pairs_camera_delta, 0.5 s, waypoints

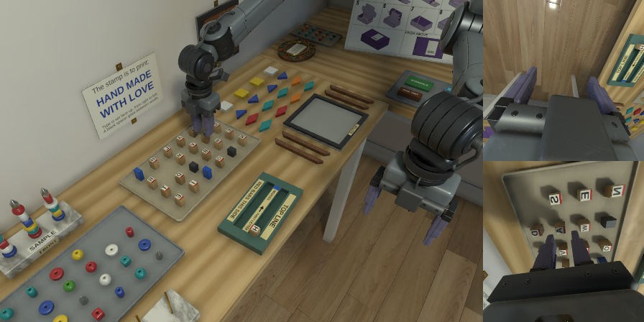R -107 -91 1019, 1 70 71, 85 37 -37, 30. L 268 100 615, 1 70 71, -80 -43 43, 94. Base. Camera 725, -1 -70 -71

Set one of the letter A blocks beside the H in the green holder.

R: position x=-3 y=-1 z=+6 rotation rx=+0.0 ry=+2.8 rz=+2.8 | L: position x=+0 y=+0 z=+0 | base forward=+0 left=+0 turn_left=+0.0
